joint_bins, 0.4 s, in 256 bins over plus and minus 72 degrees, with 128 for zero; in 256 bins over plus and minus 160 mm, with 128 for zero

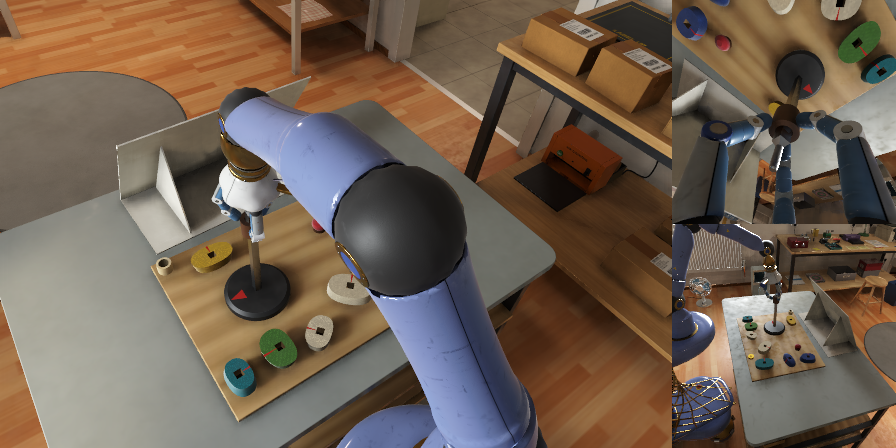R joints -25 23 -45 99 16 52 -110, 544 -112 230, 19 -12 -97, 9 99 -11, 32, tips 0 -24 146, 22 12 146, -21 12 146. Torso joints 503. Base. Camera 115 278 861, 37 -56 -74, -79 -61 6

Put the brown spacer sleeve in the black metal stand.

107 125 117 157 119 82 140 31 128 128 128 128 128 128 128 128 128 128 128 128 128
